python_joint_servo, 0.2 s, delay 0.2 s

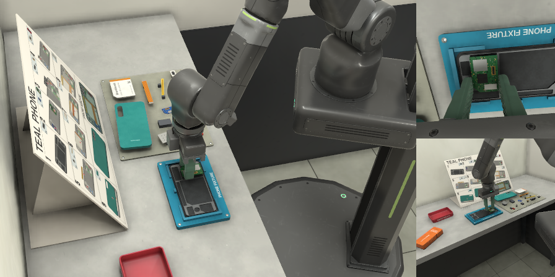R joints -49 52 98 0 30 25, 401 299 30, 0 0 -100, -41 91 0, 32. Torso joints 507. Camera 285 1229 1060, 6 -71 -71, -99 -14 6
arm.servo_j([-0.861, 0.900, 1.704, 0.006, 0.532, 0.434])
arm.gripper.move(0.032)
torso.move(0.507)

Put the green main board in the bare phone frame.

arm.servo_j([-0.861, 0.908, 1.704, 0.008, 0.525, 0.425])
arm.gripper.move(0.029)
